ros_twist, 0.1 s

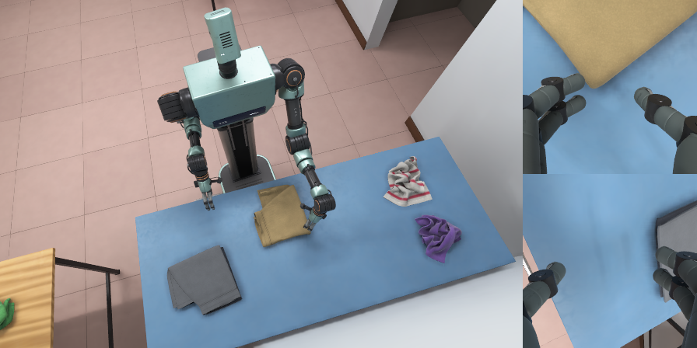R 313 -241 972, 42 -5 -91, 89 -14 42, 85, tips 0 -52 146, 12 51 147, -12 50 147. L 555 192 907, 0 -14 -99, -69 72 -10, 46, tips 0 32 146, 12 -31 147, -12 -31 147. Base. Camera 836 -106 2301, -39 10 -91, 32 95 -4

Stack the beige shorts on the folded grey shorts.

right_twist: {linear: {x: 0.000, y: 0.000, z: 0.000}, angular: {x: 0.00, y: 0.00, z: 0.00}}
right_gripper: {position: 0.085}
right_thumb: {thumb_x: 0.000, thumb_y: 0.000, thumb_z: 0.000}
right_index: {index_x: 0.000, index_y: 0.000, index_z: 0.000}
right_middle: {middle_x: 0.000, middle_y: 0.000, middle_z: 0.000}
left_twist: {linear: {x: 0.006, y: -0.006, z: -0.029}, angular: {x: -0.05, y: -0.11, z: -0.67}}
left_gripper: {position: 0.047}
left_thumb: {thumb_x: 0.000, thumb_y: 0.000, thumb_z: 0.000}
left_index: {index_x: 0.000, index_y: 0.000, index_z: 0.000}
left_middle: {middle_x: 0.000, middle_y: 0.000, middle_z: 0.000}
cmd_vel: {linear: {x: 0.000, y: 0.000}, angular: {z: 0.00}}
